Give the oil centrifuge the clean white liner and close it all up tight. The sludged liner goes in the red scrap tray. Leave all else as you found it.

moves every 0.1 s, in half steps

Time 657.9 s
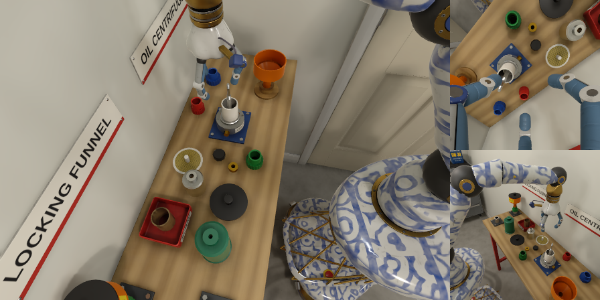C559 R485601351500600501400500491072t500456647i538522647m462522646e556535311

R457528411498464500500
R461538416498464500500
R461548420500464500500
R463556422500464500500
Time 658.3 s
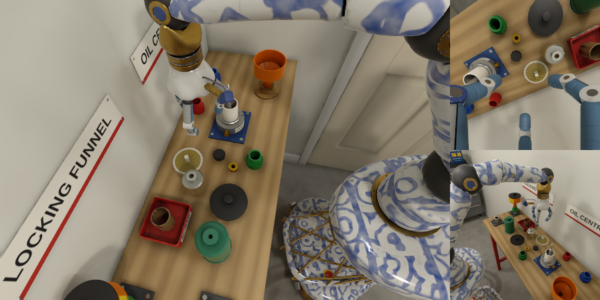C559 R476609332500600500407500464072t500456647i538522647m462522646e552536306

R465564428500464500500
R469572436500466500500
R475578444498466502500
R480580460498466502500
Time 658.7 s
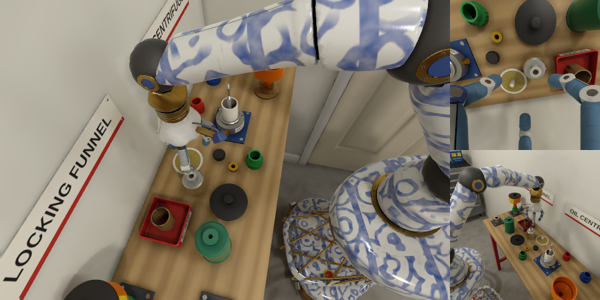C559 R469624318500600500419500441072t500456647i538522647m462522646e546540303

R486574474500470500500
R492556486500478500500
R498534494500488502500
R500514500500494502500
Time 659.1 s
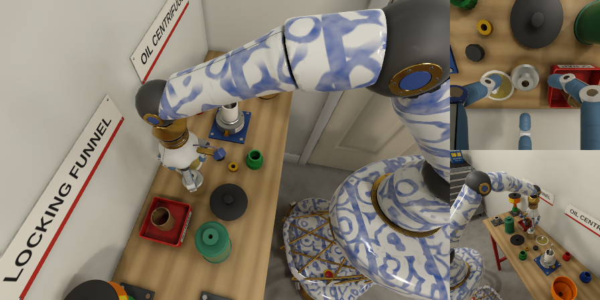C559 R467637314500600500431500428072t500456647i538522647m462522646e542544303

hold
R500500500
hold
R502502500
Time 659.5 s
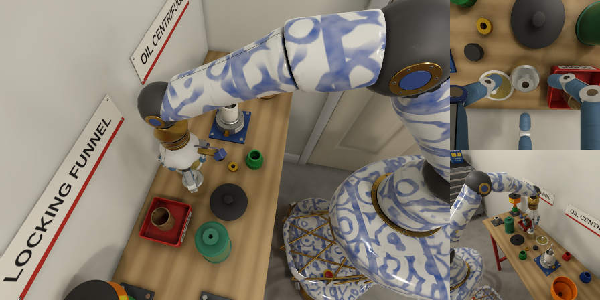C559 R467637314499600500431500427072t500456647i538522647m462522646e542544303

R500514500
R500528502
R498550502
R498562502t500504500i497498500m503498500
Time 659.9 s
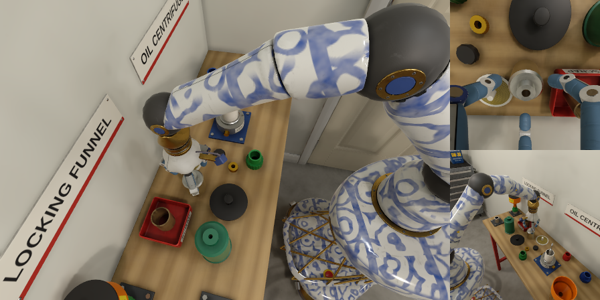C559 R467645314499600500431500427072t500456647i538522647m462522646e540546304

R500556500t500509500i492495500m508496500
R502536500t500512500i490494500m510494500
R500516500t500506499i492495498m508495499
R500506500t500518494i477487491m523487492
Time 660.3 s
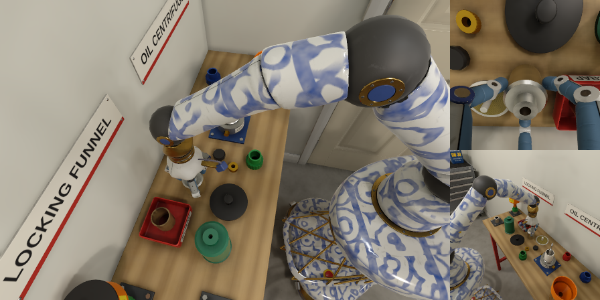C559 R467652314499600500431500427055t500465647i531517647m469518646e537549304

Rt500526489i467482483m532482484
Rt500528488i466481481m534481481
Ri465481480m535481480
Rm534481481
R500496500i466481481
R500484500
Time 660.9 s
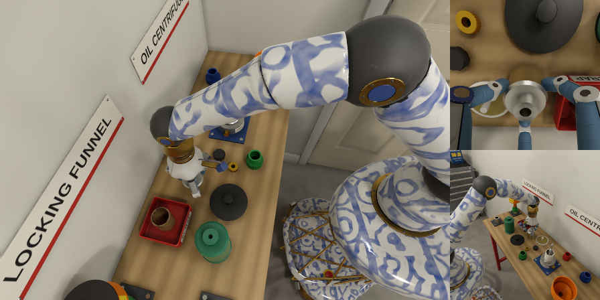C559 R467652314499600500431500427051t500467646i530516646m470517646e537549304

R502464502
R508438514500498500500
R514418530500496500500
R523410548500494500500
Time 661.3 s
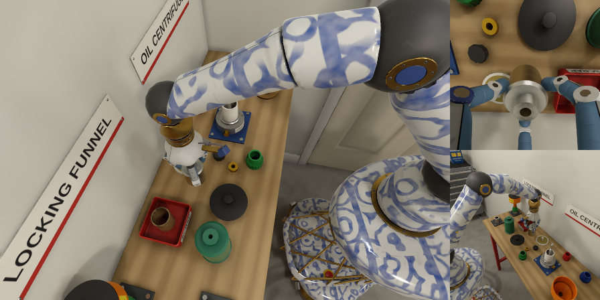C559 R469638319499600500433499426051t500467646i530516646m470517646e542544305

R531410560500490498500
R535416568500488498500
R535420574500488500500
R537424576500488500500
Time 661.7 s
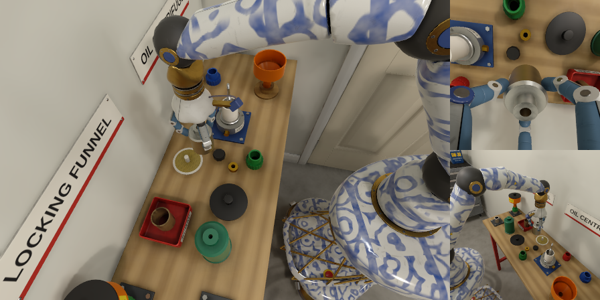C559 R476619334499600500439499420051t500467646i530516646m470517646e551537309

R539428578500488498500
R539432580500488498500
R539436584500488500500
R543440587500488500500
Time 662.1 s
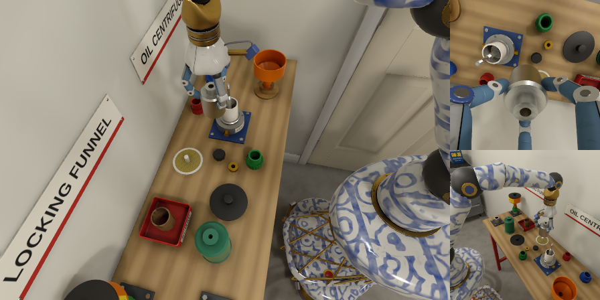C559 R485605352499600500447499415051t500467646i530516646m470517646e558535315

R543448587500490498500
R539464580500490498500
R531486568500488500500
R521516544500488500500
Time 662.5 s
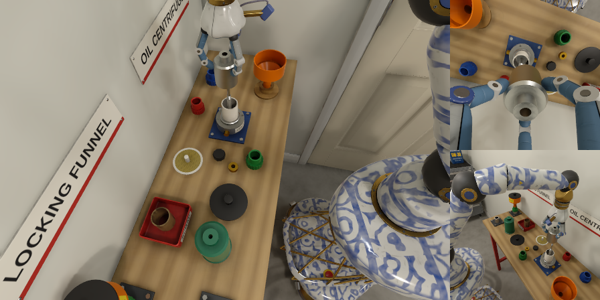C559 R493599368499600499455499411051t500467646i530516646m470517646e560536321

R510544520502490500500
R502568506502494500500
R500578500
R500566500
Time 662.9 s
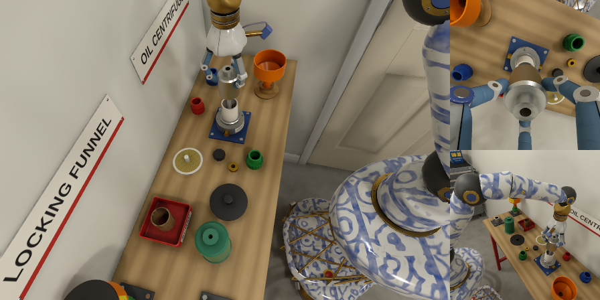C559 R493612370499600500458500409051t500467646i530516646m470517646e559537323

R500542500
R500518500i465482481m535481481
hold
hold
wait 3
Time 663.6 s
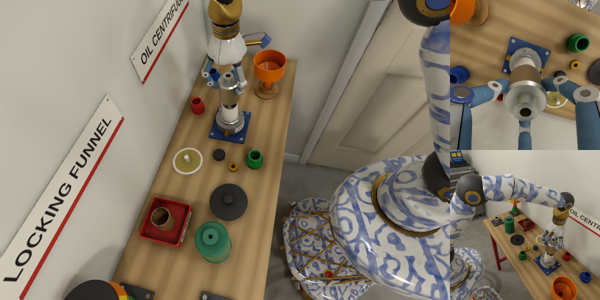C559 R493618370499600500458500409051t500467646i530517646m470517646e559537324

R500504500
R500508500
R500510500
R500510500
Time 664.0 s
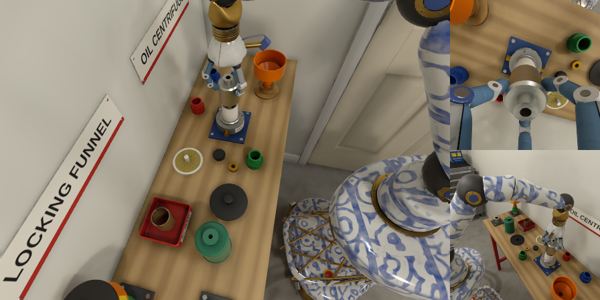C559 R493620370499600500458500409051t500467646i530517646m470517646e558538324

R500510500
R500510500
R500510500
R500510500
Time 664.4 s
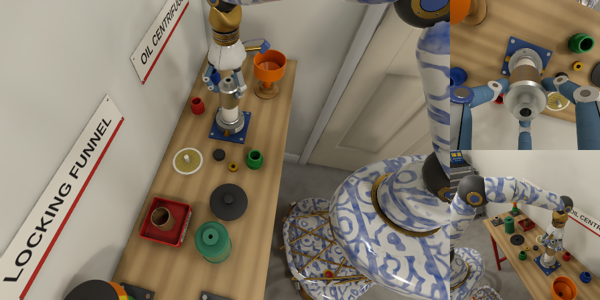C559 R493622370499600500458500409051t500467646i530517646m470517646e558538324

R500510500
R500510500
R500510500
R500508500
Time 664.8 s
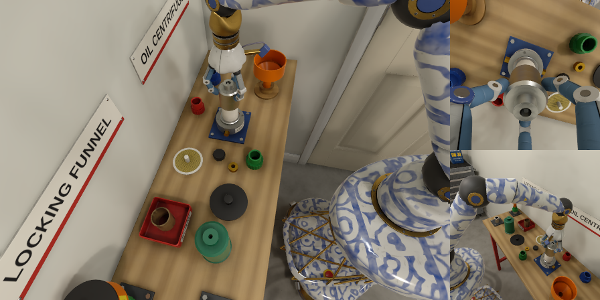C559 R493624370499600500458500409051t500467646i530517646m470517646e557538325

R500508500
R500510500
R500510500
R500510500
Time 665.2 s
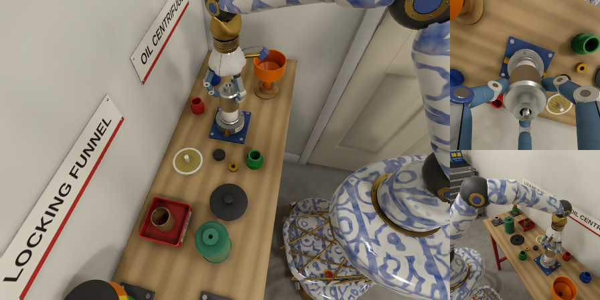C559 R493626370499600500458500409051t500467646i530517646m470517646e557539325

R500510500
R500510500
R500508500t500526489m535482480
R500508500
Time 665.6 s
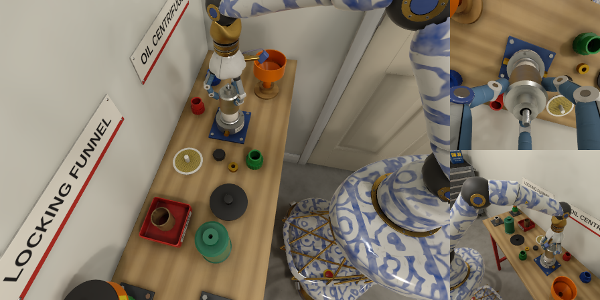C559 R493629370499600500458500409051t500467646i530517646m470517646e557539325

R500510498
R500510498
R500510500
R500510500
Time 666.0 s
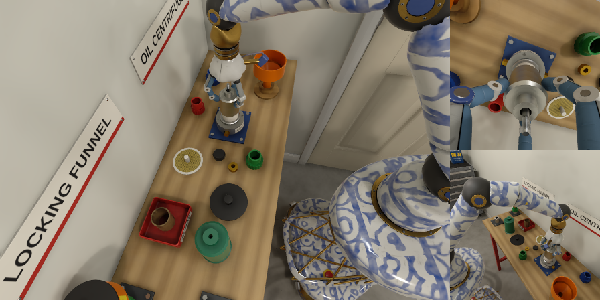C559 R493631370499600500458500409051t500467646i530517646m470517646e556540326

R500510500
R500510500
R502510500e492504496
R502510500500498500500
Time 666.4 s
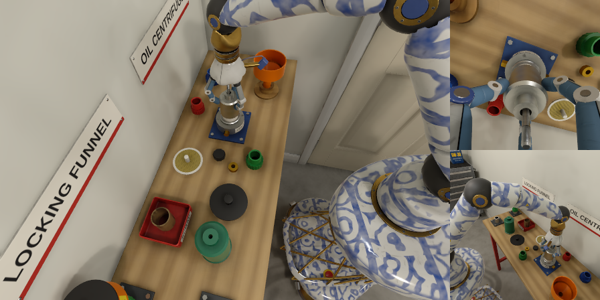C559 R493634370499600500458500409051t500467645i530517646m470517646e555541326

R500508500
R500508502
R500510500
R500510500
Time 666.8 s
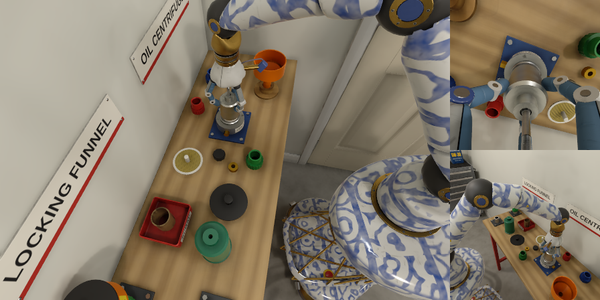C559 R493636370499600500458500409051t500467645i530517646m470517646e554541326

R500510500
R500510500
R500510500
R500510500
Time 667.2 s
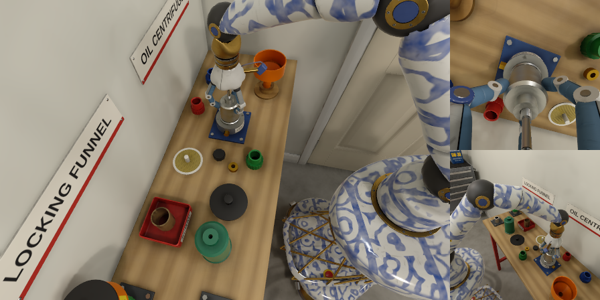C559 R493638370499600500458500409051t500467645i530517646m470517646e554542326

R502510500
R502510500
R500514500i464482480m536481479
R500498500
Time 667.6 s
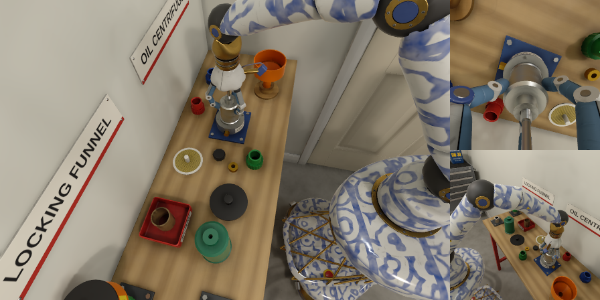C559 R493639370499600500458500409051t500468645i530517646m471517645e553542327

R500498500
hold
hold
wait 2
R502500500500498500500t500514495i480490492m520490492
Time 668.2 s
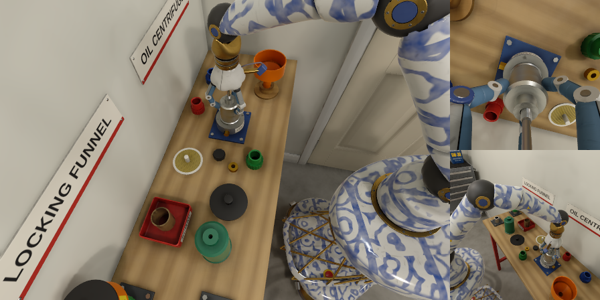C559 R493639370499600500458500409051t500468645i530517646m471517645e554542326

R502500500500494500500t500500499i499500500m501500500
R500500500500492500500t500499500i501500500m499500500
R500498500500492500500t500498500i501500500m499500500
R500488500t500498500i501500500m499500500
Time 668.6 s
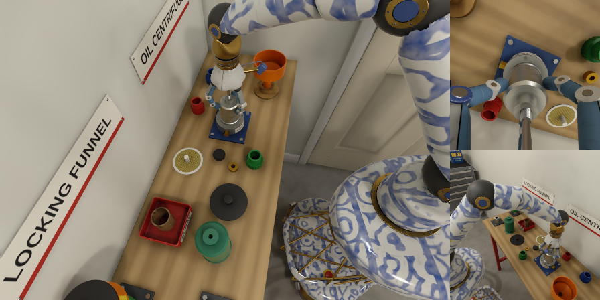C559 R493638370499600500463500407056t500465645i532518646m468519646e554542327

R500472500t500498500i502501500m499501500
R500444500t500492500i507504500m494504500
R502420500t500501501i499500501m501500501
R502406500i496499501m503498501
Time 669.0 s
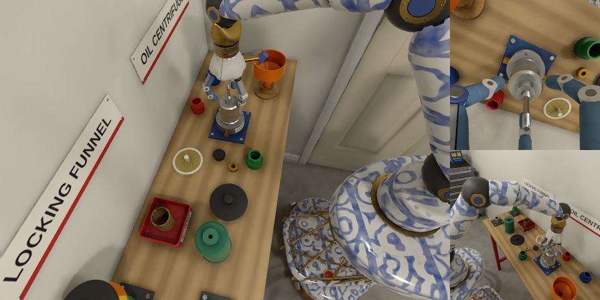C559 R493627370499600500464500407065t500460646i536520646m465521646e557539325

R500406496t500510501i490495501m509494501
R500424482500496498500t500508498i488493496m512493497
R500448466500494500500t500501500i498499500m501499500
R501478440500494500500t500501500i498499500m502499500
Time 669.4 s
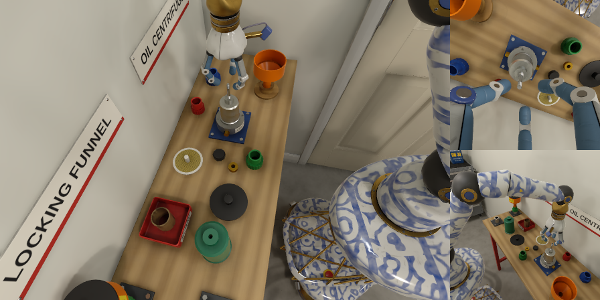C559 R493611366499600500466500406042t500470645i525514645m475514645e561535321

R503504420498494500500t500513496i484491494m515491494
R503528408498494498500t500500501i500500501m501500501
R503548410500494498500t500504499i494497498m506496498
R501562416500494500500t500494502i509505503m492505503
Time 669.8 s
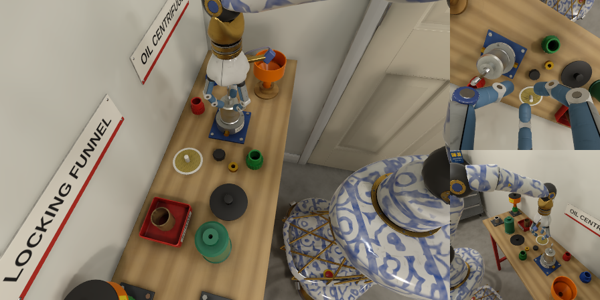C559 R494616348500600500470500405034t500473645i520512645m479512645e564531313

R501570422500492500500t500497501
R503580434498492500500
R503586444498494500500
R500588458500494500500
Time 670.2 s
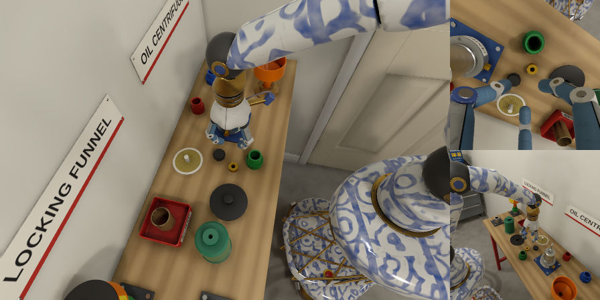C559 R495633333500600500475500403043t500470646i526515646m474515646e562531310

R500582472500494500500
R500562486500494500500
R500538496
R500518500
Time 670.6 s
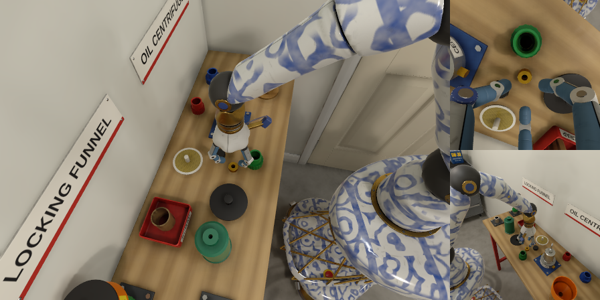C559 R495647329500600500479500402044t500470646i526515646m474515646e556535311

hold
hold
hold
R500512502
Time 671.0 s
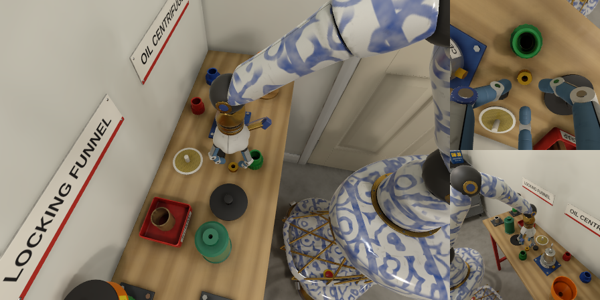C559 R495648329500600500479500402044t500470646i526515646m474515646e556535311

R498528502
R496548502
R498562502500500502500t500502500i498499500m502499500
R500556502t500508500i493496500m507496500
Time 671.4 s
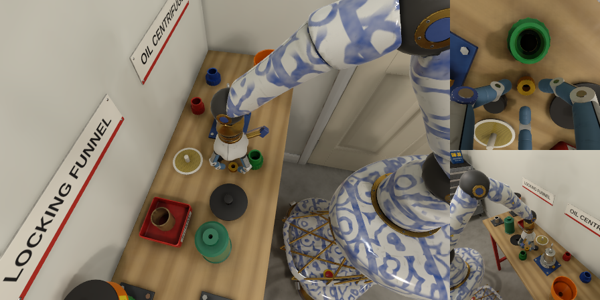C559 R494659329500600500479500402042t500471646i525515646m475515646e551539313

R500538500t500511500i490494500m510494500
R500518500t500508500i493496500m507496500
R500506500t500504498i494496497m506496497
Rt500508495i487492492m512493492
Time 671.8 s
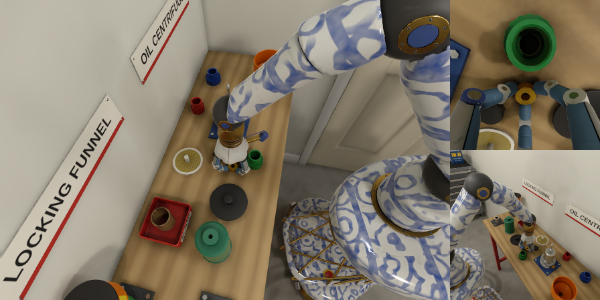C559 R494663329499600500479500402026t500479646i518511646m482510646e549541314

Rt500514492i480489488m519489488
R500500500t500511495i486492492m514493493
hold
R500498500
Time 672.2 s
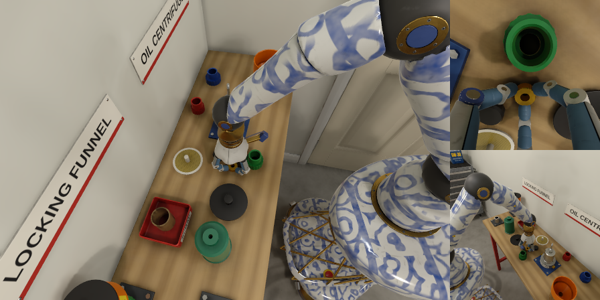C559 R494663329499600500479500402024t500480645i517510645m483509645e548541314

R500486500
R500472500i487492493
R500448502500496500500
R500426504500494500500
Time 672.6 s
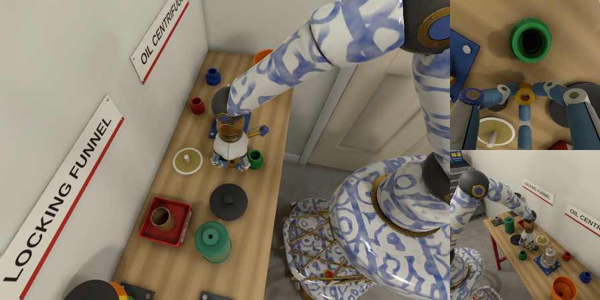C559 R494655330499600500481500402024t500480645i517510645m483509645e552538313

R502410512500490500500t500512494i484490491m516492491
R502402520498484498500t500514493i482489490m518491490
R500402530498482498500t500516492i480488488m520489488
R500406538500482500500
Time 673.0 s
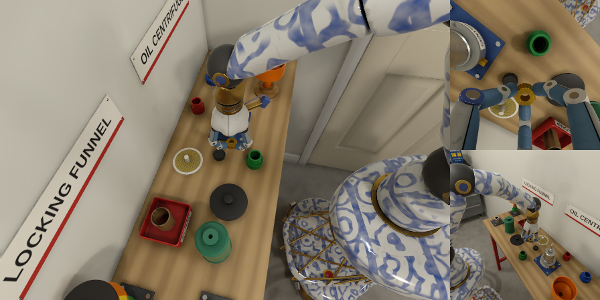C559 R494634335499600500492500400023t500480645i517510645m483509645e561532312

R499412548500482500500
R499418558500482498500
R497428570500482498500
R497436578500482500500
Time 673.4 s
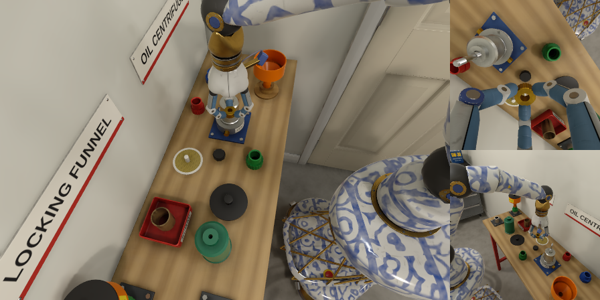C559 R494617348499600500506500400023t500480645i517510645m483509645e565531315

R499448586500480500500
R499460588500482500500
R497480580500484500500
R497498564500484500500
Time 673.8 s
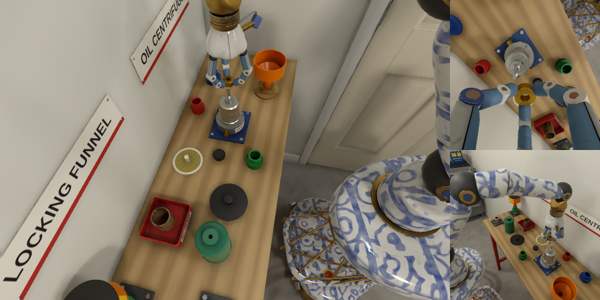C559 R493610366500600499519499402023t500480645i517510645m483509645e562535323

R500512540502488500500
R500516516
R500512502
R500504500
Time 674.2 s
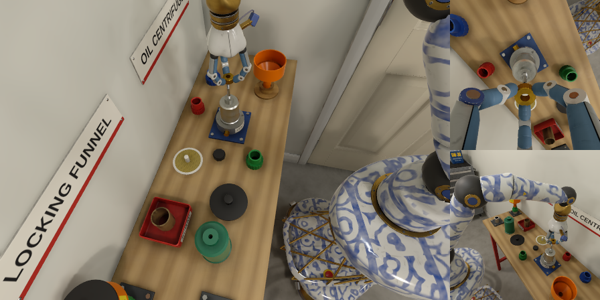C559 R493613370500600500523500403023t500480645i517510645m483509645e561537326

hold
hold
hold
R500504500i481487488m520490489
R500508500
